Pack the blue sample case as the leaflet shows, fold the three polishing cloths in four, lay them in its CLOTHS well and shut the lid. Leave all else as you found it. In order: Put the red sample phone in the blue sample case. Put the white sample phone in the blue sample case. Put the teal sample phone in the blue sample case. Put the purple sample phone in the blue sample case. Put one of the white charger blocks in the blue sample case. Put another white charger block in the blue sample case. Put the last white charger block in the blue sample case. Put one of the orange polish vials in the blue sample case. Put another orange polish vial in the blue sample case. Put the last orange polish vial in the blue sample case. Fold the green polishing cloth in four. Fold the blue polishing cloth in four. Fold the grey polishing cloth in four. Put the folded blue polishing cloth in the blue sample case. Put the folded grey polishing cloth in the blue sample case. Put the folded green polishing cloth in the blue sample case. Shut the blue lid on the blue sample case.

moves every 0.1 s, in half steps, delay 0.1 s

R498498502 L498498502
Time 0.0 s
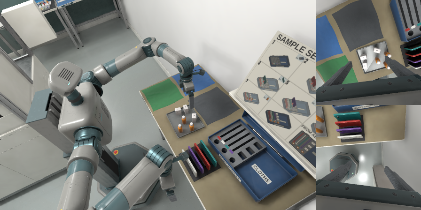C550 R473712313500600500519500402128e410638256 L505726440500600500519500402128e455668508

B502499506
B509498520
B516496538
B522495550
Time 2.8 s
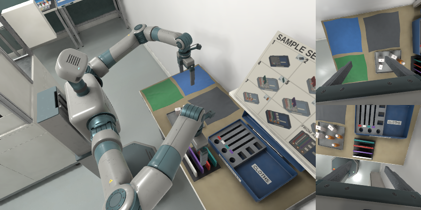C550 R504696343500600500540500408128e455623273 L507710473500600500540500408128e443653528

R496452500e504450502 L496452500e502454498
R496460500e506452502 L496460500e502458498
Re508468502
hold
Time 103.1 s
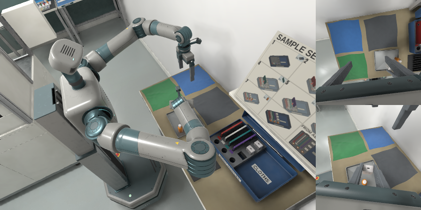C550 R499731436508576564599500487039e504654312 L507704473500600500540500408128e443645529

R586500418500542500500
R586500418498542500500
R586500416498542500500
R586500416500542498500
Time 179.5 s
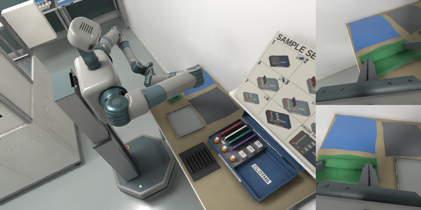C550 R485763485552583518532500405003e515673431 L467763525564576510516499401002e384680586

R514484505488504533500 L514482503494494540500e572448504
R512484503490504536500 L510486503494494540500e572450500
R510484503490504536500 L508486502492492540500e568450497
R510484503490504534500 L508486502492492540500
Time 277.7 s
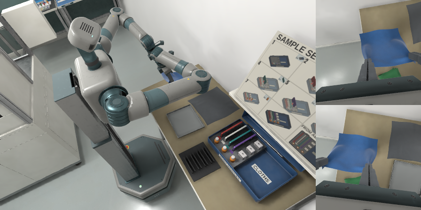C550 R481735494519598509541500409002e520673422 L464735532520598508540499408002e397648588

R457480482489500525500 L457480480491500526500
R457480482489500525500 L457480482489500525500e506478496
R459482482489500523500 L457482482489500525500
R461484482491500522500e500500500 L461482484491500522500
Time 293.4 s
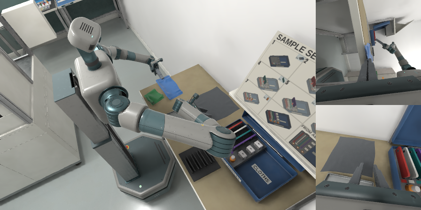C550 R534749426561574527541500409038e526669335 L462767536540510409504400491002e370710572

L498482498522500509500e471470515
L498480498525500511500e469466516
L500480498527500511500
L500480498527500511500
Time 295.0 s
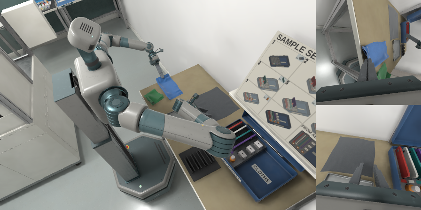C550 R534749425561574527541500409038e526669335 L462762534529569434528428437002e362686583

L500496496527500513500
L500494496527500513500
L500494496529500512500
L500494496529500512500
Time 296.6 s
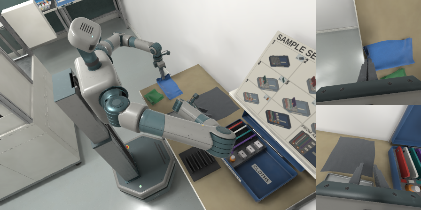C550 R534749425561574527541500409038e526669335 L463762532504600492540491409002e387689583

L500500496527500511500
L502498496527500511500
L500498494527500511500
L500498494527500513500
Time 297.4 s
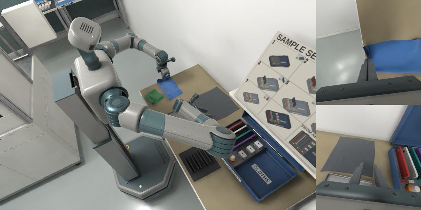C550 R534749425561574527541500409038e526669335 L464762531490596525539527412002e411693577

L500496496527500513500e584478472
L500496496527500513500e584476470
L500498494527500511500e582476468
L500496494527500511500e582476462
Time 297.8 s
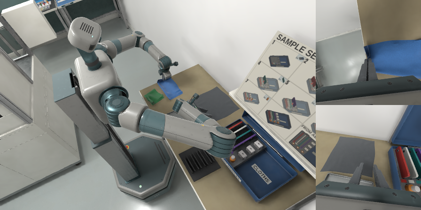C550 R534749425561574527541500409038e526669335 L464762530483590540537543418002e425690572

L500496494527500511500e580478458
L500494494527500513500e580474456
L500494496527500513500e579474452
L500494496527500511500e575476450
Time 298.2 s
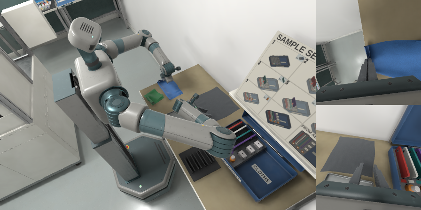C550 R534749425561574527541500409038e526669335 L464761530476581554533559426002e438686566

L500494494527500511500e573478446
L500494492527500511500e573476442
L507494480522500509500e571478436
L512496467518500507500e570480431
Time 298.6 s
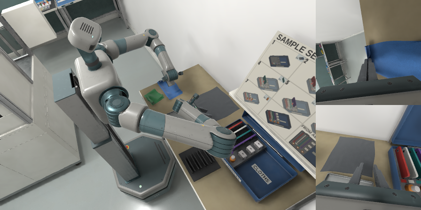C550 R534749425561574527541500409038e526669335 L465761529471569566528572437002e451682557

L521498447510500505500e572472426
L527500433e574464418
L532498424e575456410
L530498425e567456411
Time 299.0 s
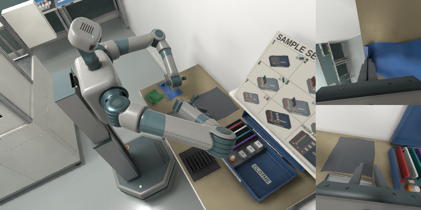C550 R534749425561574527541500409038e526669335 L469761520469564570526577441002e464677544

L521498447e545466436
hold
hold
hold
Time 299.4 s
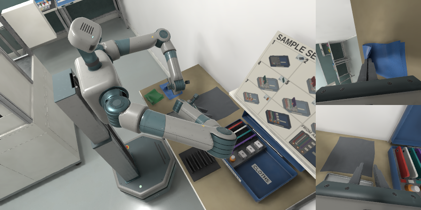C550 R534749425561574528541500409038e526669335 L473761511469564570526577441002e473671532

hold
hold
hold
hold
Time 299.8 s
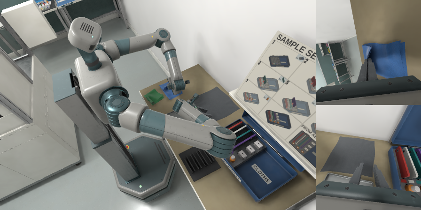C550 R534749425561574528541500409038e526669335 L473761511469565570526576441002e473671532

L496498502
hold
hold
L498500502
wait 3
L509498474e520484467
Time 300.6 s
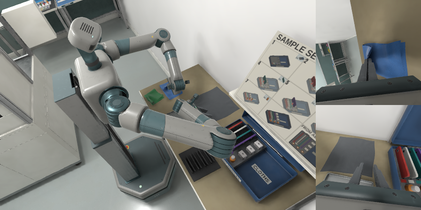C550 R534749425561574528541500409038e526669335 L473761511469564570526576441002e473671532

L521498449e533482438
L530498427e538490420
L530500421e530504425
L528500427e523508433
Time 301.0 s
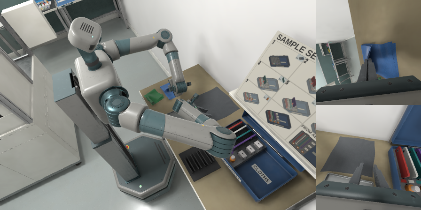C550 R534749425561574527541500409038e526669335 L476761505469564570526577441002e477669524

L523500439e521498437
L518500453e519488445
L514498467e516484453
L507498480e509488472
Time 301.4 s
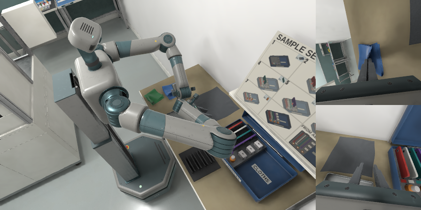C550 R534749425561574528541500409038e527669335 L480761493469564570526577441002e481669513

hold
hold
hold
hold
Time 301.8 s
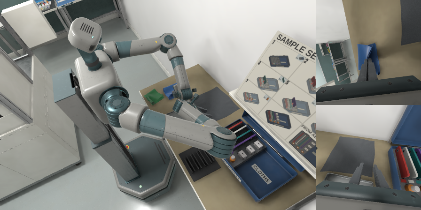C550 R534749425561574528541500409038e526669335 L482761491469565570526576441002e482667509

L498498500
hold
hold
hold
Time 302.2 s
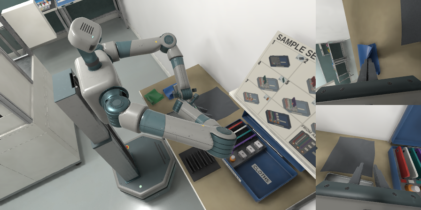C550 R534749425561574528541500409038e526669335 L482761491469565570526576441002e482667509

L498500498
L500500496500500500510
L500500496500500500508
hold
hold
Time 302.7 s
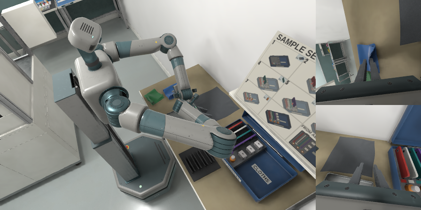C550 R534749425561574528541500409038e526669335 L482761490469564570526576441010e482668509

L498498500500500500510
hold
L498496498
L500496496498500498500
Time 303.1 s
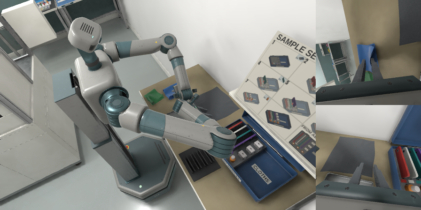C550 R534749425561574528541500409038e526669335 L482761490469564570526577441020e482668509

L500494494496500498500
hold
L498496498498500498503
L498498500
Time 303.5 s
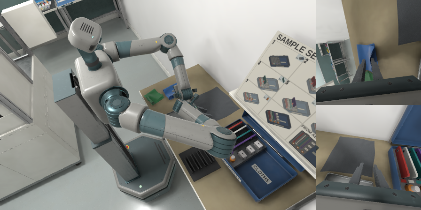C550 R534749425561574528541500409038e526669335 L482761489470566569526575440020e482667509

hold
hold
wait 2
L500494496498500500500
L502490492494500498500
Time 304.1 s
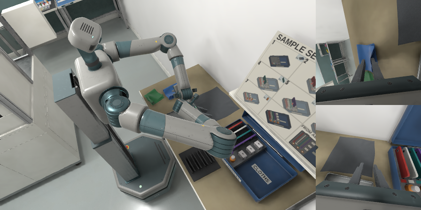C550 R534749425561574528541500409038e526669335 L482760489470566569527575440023e482667509

L505484484490500495500
L507480476486500493500
L511476473484500493500
L513474473482500491500
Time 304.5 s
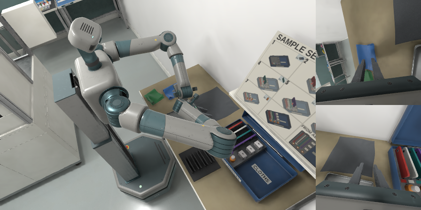C550 R534749425561574528541500409038e526669335 L484758486472571565529571435023e482665510

L513476477483502489500
L513480481481504485504
L513482485483504485500
L513482487483504485500
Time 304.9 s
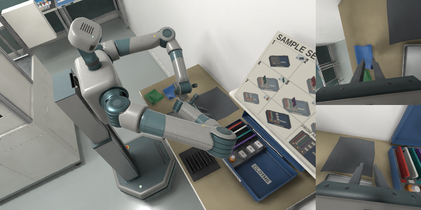C550 R534749425561574528541500409038e526669335 L486754482478579557532561428027e482660514

L513482489483504485500
L513484489483504485504
L515482489483504483500
L513484489483504483500e491474528
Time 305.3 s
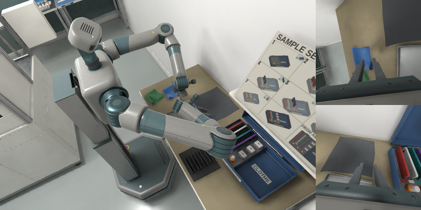C550 R534749425561574528541500409038e526669335 L490751479488587548536549421031e480655521

L513484489485504485500e489478525
L508486490487504487503
L508488492488504491500
L504492496492502494500
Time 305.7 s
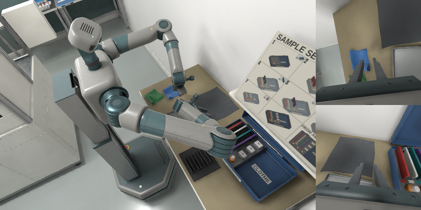C550 R534749425561574528541500409038e526669335 L492749477496591541537540416034e478652525

hold
hold
hold
R498500500 L500498498498500496500
R498502502 L504500498496502494500
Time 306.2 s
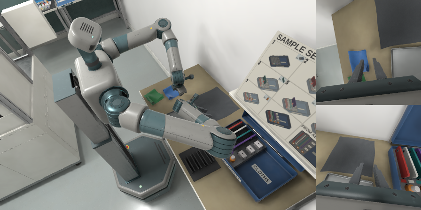C550 R534749425561574528541500409038e526669335 L492748477498592540538538415034e478651526

R498504502500500498500 L510502497495502488500
R498508502 L516504495495502484500
R498510500500500496500 L522504493493504480500
R498514500 L527504489493504476500
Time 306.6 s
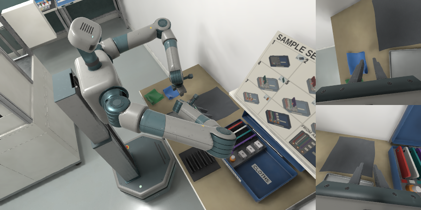C550 R534750425562574528541500409038e526670336 L495749476505593537539532414034e477651527

R498514500 L529504489491504474500
R498514500502500498500 L529504489491504472500
R498514500 L529504489491504472500
R498514500500500496500 L529504487491504472503
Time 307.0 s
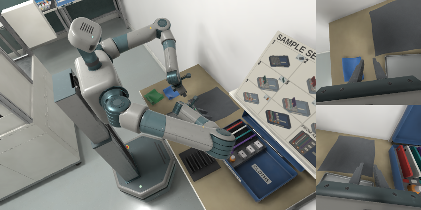C550 R534753425563573528541500409038e526672336 L500750474520592533541522412034e476652529

R498514500 L529504487491504472500
R498514502500500498500e502508508 L529504489489504471500
R498514502502500498500e500508504 L529504489489506471500
R498514502 L527504489491506472500
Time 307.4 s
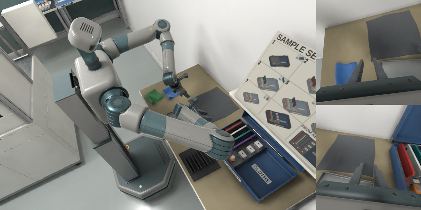C550 R535756425564572528541500409038e526674336 L505751472536589527542510410037e476655530

R498516500 L527508489495504472500e500522498
R498516498 L525516489497504472500
R498516498500500498500 L522528491501502474500
R498514500 L520538493505502474500
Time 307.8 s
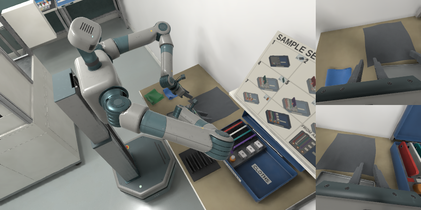C550 R535759425564571529541500409038e525676336 L510753470551583524541501409037e475659530

R496512502 L518538495509500474500
R496512500 L514536495509500476500e510548462
R496508500 L510528495507500482500
R498506500 L506520496505500488500
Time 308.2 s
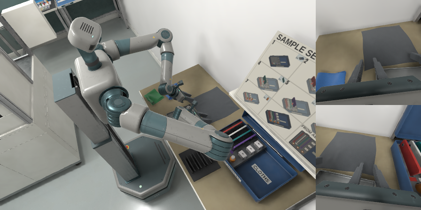C550 R534762425564571529541500409038e525678337 L514760469562574527541500409037e477668525

L502510498502500492500
hold
hold
hold
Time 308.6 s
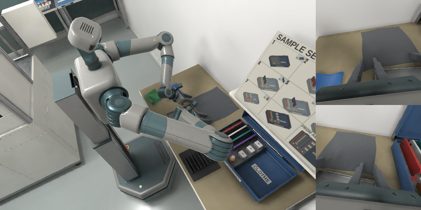C550 R534762425564571529541500409038e525679337 L515762469565570528541500409037e477671522

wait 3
R498496502
hold
hold
R496498502
hold
hold
R498504500 L498506502
R498510500 L498512502
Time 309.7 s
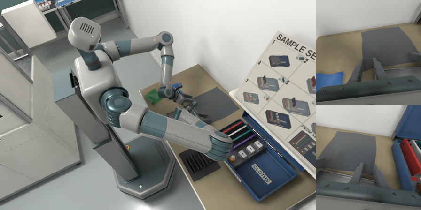C550 R534762425564571529541500409038e525679337 L515762469565570528540500409037e477672522

R498514500 L498516502
R498512500 L498514500
R498508500
hold
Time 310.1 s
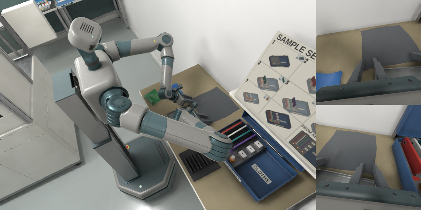C550 R534765425564571529541500409038e524681337 L515765469565571528541500409037e477674522

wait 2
L498500502
R498500500
L498502502
R498502500 L496504502
L496506502
hold
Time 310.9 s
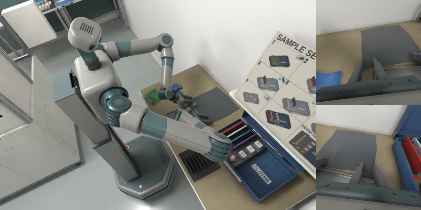C550 R534765425564571529541500409038e524681337 L515765469565570528540499409037e477674522

L498504502
hold
R498502502500500500494 L498504502500500502495
L498504500
R496502504500500500494 L498504498500500502493
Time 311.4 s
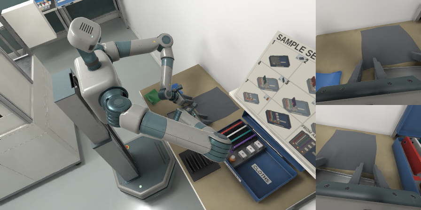C550 R534765425565570529541500409032e524681337 L515765469565570529540500409033e477675522

R496502506 L500504496
R494502508500500500493 L500504494500500502493
R494502510 L500504492
R494502508500500502494 L500504494498500500494
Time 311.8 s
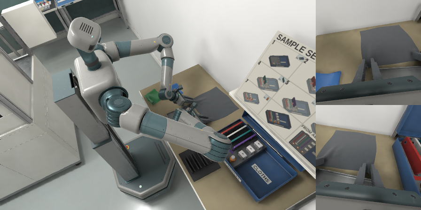C550 R534765425565570529541500409019e524682337 L515765468565570529541500409019e477675521

R494502508 L500502492
R496502508500500502495 L500504494498500500495
R495502510 L500504492
R496502508498500500495 L500502494500500502495
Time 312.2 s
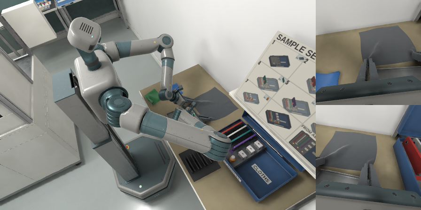C550 R534765426565570529541500409007e524682338 L515765467565570529541500409008e477675521

R496502508 L500504492
R496502506 L500504494
R496502506
hold
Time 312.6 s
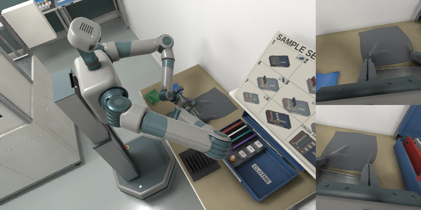C550 R533765427565570528540499409002e525683340 L516765466565570529541500409002e477675519

hold
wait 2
R498494504500500502500 L498494498
R498484504500500504500 L500484500498502502500
R500468504500500506500 L502468502496500504500
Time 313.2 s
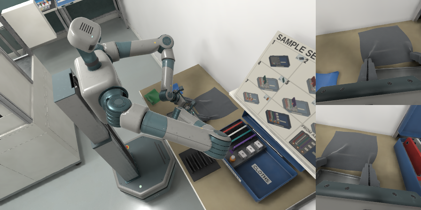C550 R533765428565571528540499409002e525683340 L516765466565570529541500409002e477675519

R502450504498500506500 L504452504496500506500
R504436504496500508500e514446497 L504436504496500508500e501442522
R506426504496500508500e514436497 L506426504495500510500e503430522
R506420506495500510500e514428497 L508420504495500510500e501426524
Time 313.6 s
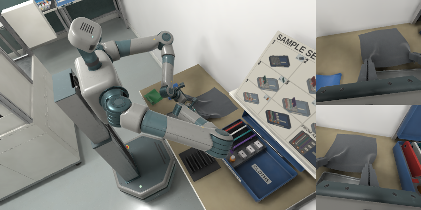C550 R534758428562573527540500409002e526677339 L517759466563573527541499409002e477670523

R506420506495500512500e512426499 L508420506495500512500e495428526
R503422510495500512500 L505422510495500512500e490432534
R501422516493500512500e508452502 L501422516495500512500e486432537
R499424524493500514500e513432521 L499424524493500514500e480432545
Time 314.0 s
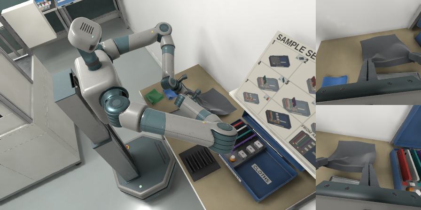C550 R535745429557578526541500409002e528665339 L518745467558578525541500409002e477657527

R496426530493500516500 L496426530493500514500e473432551
R496424536493500516500 L496426534493500516500
R492428536493500516500 L494428536493500516500
R492428536493500516500 L494428536493500516500
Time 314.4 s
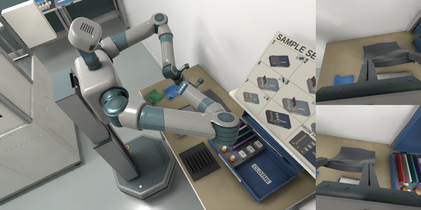C550 R535733434551583523541500409002e530653343 L518733472551583522541500409002e473645535

R492428536493500516500 L492428536493500516500
R492430538493500516500 L492430538493500516500e460446546
R490432542493500516500 L490434542493500516500e458446544
R481442549493500512500 L482444547493500514500e453460550
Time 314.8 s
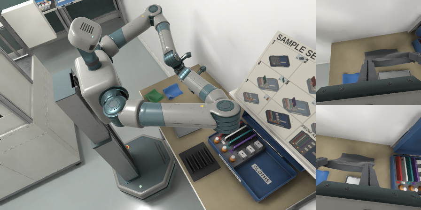C550 R535721440543588519541500409002e531643348 L518720478543588519540500409002e467635543

R475452555495500510500 L473454553495500510500e451470552
R467464562 L467464560498500506500
R463472566498500504500e506474580 L463472566498500504500
R457476568498500504500e504476586 L458476568498500504500
